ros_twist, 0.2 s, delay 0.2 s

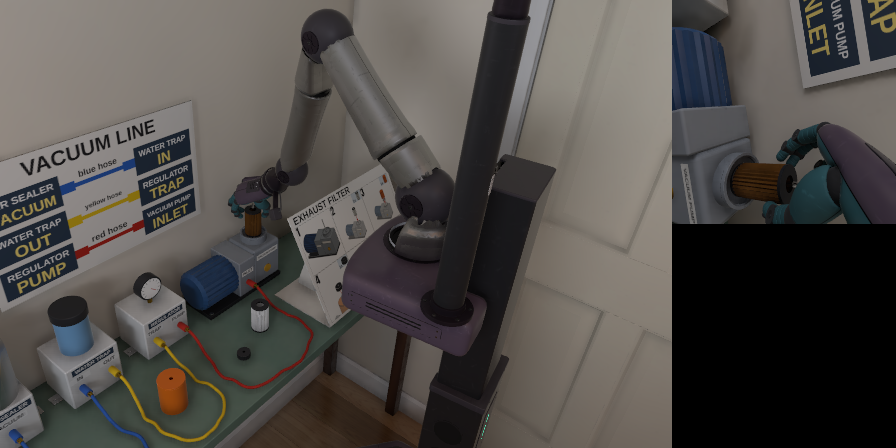R 561 -108 207, 23 -45 -86, 89 45 0, 47, tips 15 17 124, 24 78 125, 6 79 125, -10 40 65, -21 39 59. Base. Camera -244 902 1015, 40 -74 -54, -86 -51 6

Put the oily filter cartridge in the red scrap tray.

twist: {linear: {x: 0.000, y: 0.000, z: 0.000}, angular: {x: 0.00, y: 0.00, z: 0.00}}
gripper: {position: 0.025}
thumb: {thumb_x: 0.000, thumb_y: 0.000, thumb_z: 0.000}
index: {index_x: 0.000, index_y: -0.017, index_z: 0.000}
middle: {middle_x: 0.000, middle_y: -0.017, middle_z: 0.000}
ring: {ring_x: 0.000, ring_y: 0.000, ring_z: 0.000}
little: {little_x: 0.000, little_y: 0.000, little_z: 0.000}
cmd_vel: {linear: {x: 0.000, y: 0.000}, angular: {z: 0.00}}
